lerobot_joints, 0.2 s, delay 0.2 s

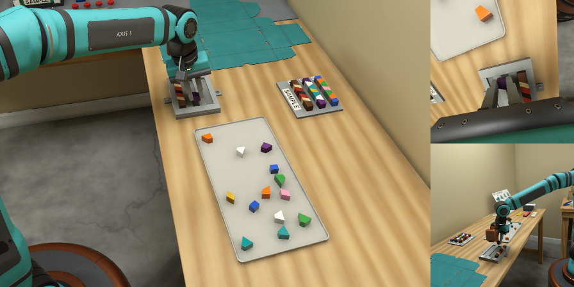R joints -15 2 108 -7 62 -45, 677 138 60, 15 -8 -99, -88 45 -17, 18. Camera 215 -580 758, 41 55 -73, 80 -60 0
{"j1.pos": -14.9, "j2.pos": 2.4, "j3.pos": 108.1, "j4.pos": -7.4, "j5.pos": 62.3, "j6.pos": -45.0, "grip.pos": 16}

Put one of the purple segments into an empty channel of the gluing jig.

{"j1.pos": -15.2, "j2.pos": 2.4, "j3.pos": 108.6, "j4.pos": -7.1, "j5.pos": 61.3, "j6.pos": -48.3, "grip.pos": 12}
